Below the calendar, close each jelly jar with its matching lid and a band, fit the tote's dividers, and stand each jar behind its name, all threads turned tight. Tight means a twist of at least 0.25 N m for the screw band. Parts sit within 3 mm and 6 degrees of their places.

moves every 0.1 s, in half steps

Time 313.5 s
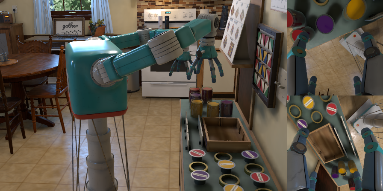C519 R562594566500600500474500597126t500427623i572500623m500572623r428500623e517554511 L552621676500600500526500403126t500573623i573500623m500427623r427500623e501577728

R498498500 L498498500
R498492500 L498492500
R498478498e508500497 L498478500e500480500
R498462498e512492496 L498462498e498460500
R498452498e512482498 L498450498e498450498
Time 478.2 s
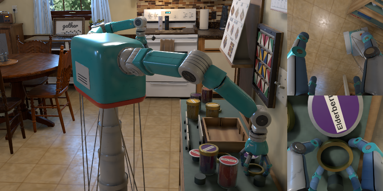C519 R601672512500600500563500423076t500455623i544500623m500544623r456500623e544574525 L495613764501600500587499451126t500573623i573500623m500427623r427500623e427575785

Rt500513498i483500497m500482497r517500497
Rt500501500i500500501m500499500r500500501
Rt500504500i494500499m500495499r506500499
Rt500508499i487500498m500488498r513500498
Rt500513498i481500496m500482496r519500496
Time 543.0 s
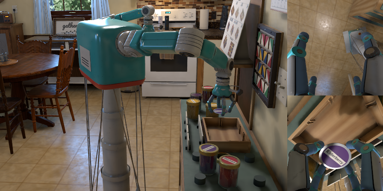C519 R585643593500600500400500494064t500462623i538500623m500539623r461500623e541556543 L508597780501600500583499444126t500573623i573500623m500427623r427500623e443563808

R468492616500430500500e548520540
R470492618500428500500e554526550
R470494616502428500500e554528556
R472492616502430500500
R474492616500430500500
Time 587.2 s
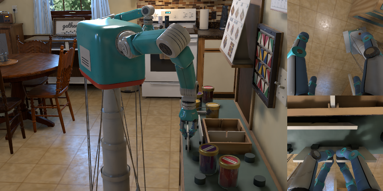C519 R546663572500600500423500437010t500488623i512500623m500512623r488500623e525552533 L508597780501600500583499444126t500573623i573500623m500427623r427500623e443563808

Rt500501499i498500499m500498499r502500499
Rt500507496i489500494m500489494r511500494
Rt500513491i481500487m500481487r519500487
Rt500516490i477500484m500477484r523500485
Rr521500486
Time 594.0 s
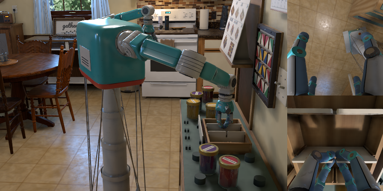C519 R590662589500600500435500576005t500491622i509500622m500509622r491500622e543576544 L508597780501600500583499444126t500573623i573500623m500427623r427500623e443563808

hold
hold
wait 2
R508498498
R516496498
R524496498
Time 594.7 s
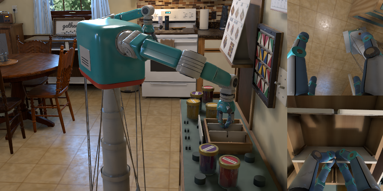C519 R592662589500600500435500576005t500491622i509500622m500510622r491500622e544577545 L507597780501600500583499444126t500573623i573500623m500427623r427500623e443563808

R524498498
R522496498
R518496498500500500500
R512498498
hold
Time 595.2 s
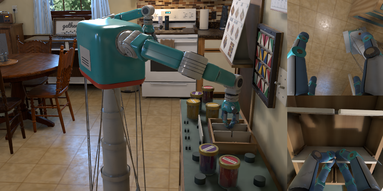C519 R596662589500600500436500576005t500491622i509500622m500510622r491500622e545578547 L508597780501600500583499444126t500573623i573500623m500427623r427500623e443563808

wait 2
Rt500507496i489500493m500488493r510500494
Rt500501500i499500500m500499500r501500500
Rt500498500i501500500m500501500r499500500
Rt500497500i503500500m500503500r497500500
Rt500496499i504500499m500503499r497500499
Rt500492500i509500500m500508500r492500500
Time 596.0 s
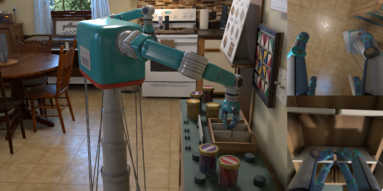C519 R597662589500600500435500576013t500487622i512500622m500513622r487500622e545578547 L508597780501600500583499444126t500573623i573500623m500427623r427500623e443563808

Rt500488500i513500500m500512500r487500500
Rt500491501i510500501m500509501r491500501
Ri506500501
Ri502500501
R498488500
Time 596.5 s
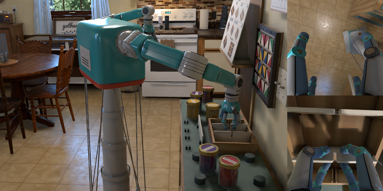C519 R596662589500600500435500576032t500477623i523500623m500523623r478500623e545578547 L508597780501600500583499444126t500573623i573500623m500427623r427500623e443563808

R498472498
R494458498498488500500
R484452500492464502500
R464452502486442504500t500497500i503500500m500503500r497500501
R440456504482424508500
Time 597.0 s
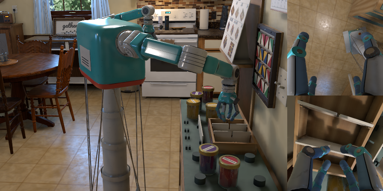C519 R591651589499600492415503552035t500476623i524500623m500524623r477500623e544572545 L508597780501600500583499444126t500573623i573500623m500427623r427500623e443563808

R422468504480412512500t500498500
R410480504480406516500i501500500r498500500
R408496504480408520500
R410514504480414524500
R420524504484422524500
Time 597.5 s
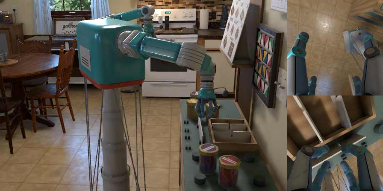C519 R567650590497596471405488471038t500474623i526500623m500525623r474500623e543569544 L508597780501600500583499444126t500573623i573500623m500427623r427500623e443563808

R434526502488436522500
R450520502490452518500
R464514502492468512500
R480508500496482508500
R492502500498492504500
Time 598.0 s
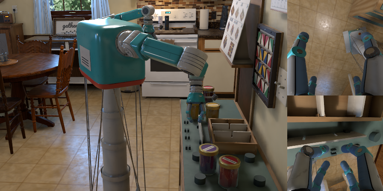C519 R557654590496593463423474442038t500474623i526500623m500525623r474500623e544574545 L508597780501600500583499444126t500573623i573500623m500427623r427500623e443563808

hold
R498498500
hold
R506500498t500501500i498500500m500499500r502500500
R520504498t500506498i491500497m500492497r509500497
R528508498t500503500i496500500m500497500r503500500
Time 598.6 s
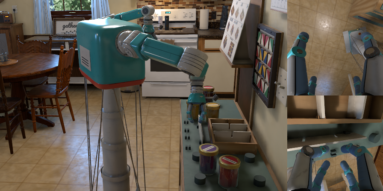C519 R559655590496593463423474442035t500476623i524500623m500524623r476500623e545575546 L508597780501600500583499444126t500573623i573500623m500427623r427500623e443563808

R530514498t500504499i494500498m500494498r506500498
R520522498t500509497i487500495m500488495r512500495
R508528500t500501500i498500500m500499500r502500500e506514508
R500528500t500505498i492500497m500493498r508500497e506512508
R500520500t500497501i504500502m500504502r496500502
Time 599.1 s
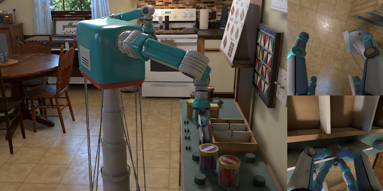C519 R564662590496593463423474442021t500482621i515500621m500516620r485500621e547578548 L508597780501600500583499444126t500573623i573500623m500427623r427500623e443563808

R498510500t500497502i506500503m500505503r495500503
R498502498m500506503r493500503
Ri505500502
hold
Rt500505500i495500500m500496500r504500500
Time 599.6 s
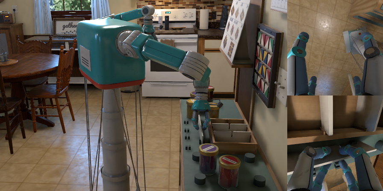C519 R564663590496593463423474442028t500479623i520500623m500520623r479500623e547579548 L508597780501600500583499444126t500573623i573500623m500427623r427500623e443563808

Ri495500500
Rt500505500i495500500m500495500
Rt500505500i494500500m500495500r505500500
Rt500505500i495500500m500495500r504500500
Rt500505500i494500500m500495500r505500500
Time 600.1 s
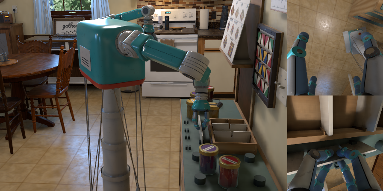C519 R564663590496593463423474442013t500487623i513500624m500514623r486500623e547579548 L508597780501600500583499444126t500573623i573500623m500427623r427500623e443563808

Rt500505500i494500500m500495500r505500500
Rt500505500i494500500m500495500r505500500
Rt500501499i498500499m500498499r501500499
Rt500507496i489500493m500489494r510500494
Rt500513491i481500486m500480487r519500488
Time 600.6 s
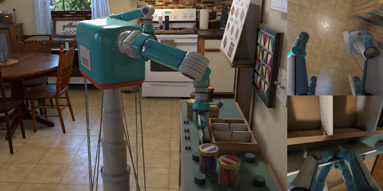C519 R564663590496593463423474442007t500490623i509500623m500511623r489500623e547579548 L508597780501600500583499444126t500573623i573500623m500427623r427500623e443563808

Rt500517489i476500482m500476483r523500484
Rt500515490i477500484m500477484r522500485
Ri478500485m500478485r521500486
hold
Rt500514491
hold
R500488500
R500472500
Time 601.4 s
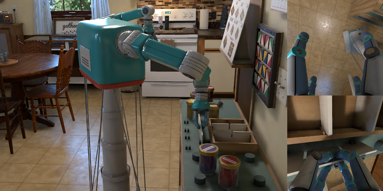C519 R564662590496593463423474442005t500492622i508500622m500510622r490500622e547579548 L508597780501600500583499444126t500573623i573500623m500427623r427500623e443563808

R498452500502506498500
R498432500504516494500
R500410498506530488500
R502392496508544484500
R504394494510558480500
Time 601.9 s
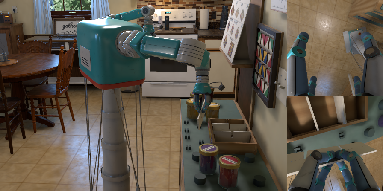C519 R564639589497595469408485464005t500492622i508500622m500510622r490500622e543565543 L508597780501600500583499444126t500573623i573500623m500427623r427500623e443563808

R508410494512570478500
R512438492514578478500
R516468492518586480500
R520492490518592482500
R524506490518596484500
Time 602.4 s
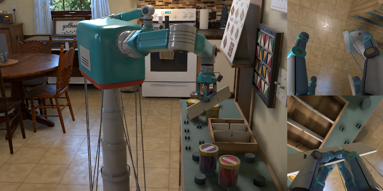C519 R569629588498599486409504541005t500492622i508500622m500510622r490500622e534551538 L508597780501600500583499444126t500573623i573500623m500427623r427500623e443563808

R530512490520598488500
R538514488520598490500
R544514486520598494500
R550514486522600500500
R554514486522600504500
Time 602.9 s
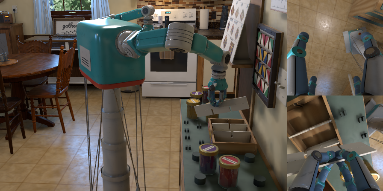C519 R581634585500600507479493598005t500492622i508500622m500510622r490500622e531550537 L508597780501600500583499444126t500573623i573500623m500427623r427500623e443563808

R558516486522600508500
R556520488522596510500
R550524488522592514500e516522506
R536528490520582516500
R524528494516566514500
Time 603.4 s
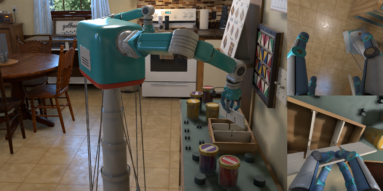C519 R594641582502597526560478577005t500492622i508500622m500510622r490500622e535556538 L508597780501600500583499444126t500573623i573500623m500427623r427500623e443563808

R512528496512550512500
R506522498508536508500
R502514500506522504500
R500504500502508502500
hold
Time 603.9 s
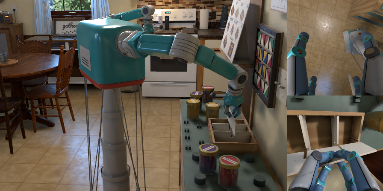C519 R595645582504595531578478559005t500492622i508500622m500510622r490500622e536560538 L508597780501600500583499444126t500573623i573500623m500427623r427500623e443563808

hold
hold
R498504498506500498500
R500512496512500498500
R500514496510500498500
R500512498
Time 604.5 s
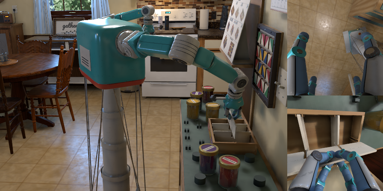C519 R596648582505593536578474558005t500492622i508500622m500510622r490500622e535561538 L508597780501600500583499444126t500573623i573500623m500427623r427500623e443563808

R498510500
R498508500
R498504500
hold
hold
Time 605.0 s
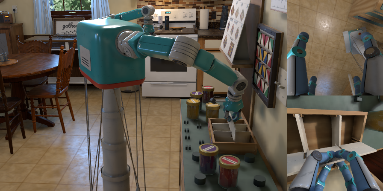C519 R595650582505593536577474557005t500492622i508500622m500510622r490500622e536563538 L508597780501600500583499444126t500573623i573500623m500427623r427500623e443563808

hold
R500498500
R500500500498500498500
R500502500
R498502500
R498504500
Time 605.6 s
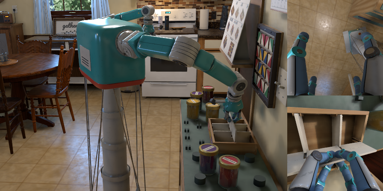C519 R596651582506593536577473558005t500492622i508500622m500510622r490500622e536563538 L508597780501600500583499444126t500573623i573500623m500427623r427500623e443563808

R498506500
R498504500
hold
hold
R498504500
R500512500
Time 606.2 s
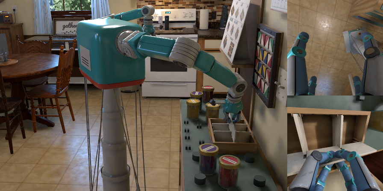C519 R595653582506593535577473558005t500492622i508500622m500510622r490500622e536564538 L508597780501600500583499444126t500573623i573500623m500427623r427500623e443563808

R500516498
R500518498
R498520500
R498520500
R500518500
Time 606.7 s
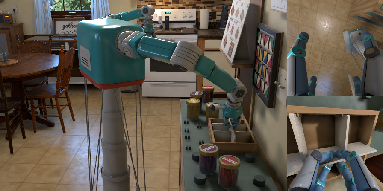C519 R595659582505593536577474558005t500492622i508500622m500510622r490500622e537568539 L508597780501600500583499444126t500573623i573500623m500427623r427500623e443563808

R500514500
R500512500
R500508500
R500504500
R500502500
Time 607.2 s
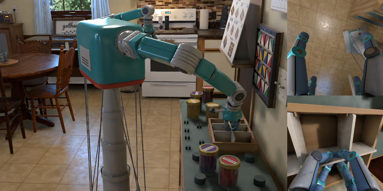C519 R596662582506593536577473558005t500492622i508500622m500510622r490500622e538570539 L507597780501600500583499444126t500573623i573500623m500427623r427500623e443563808

hold
hold
R500498500
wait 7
Rt500510495i484501490m500483490r515501491
Rt500503499i495500498m500495498r505500498
Rt500499500i501500500m500501500r499500500
Rt500498500i502500500m500502500r498500500
Rt500497499i503500499m500503499r497500499
Rt500496499i504500499m500504499r496500499
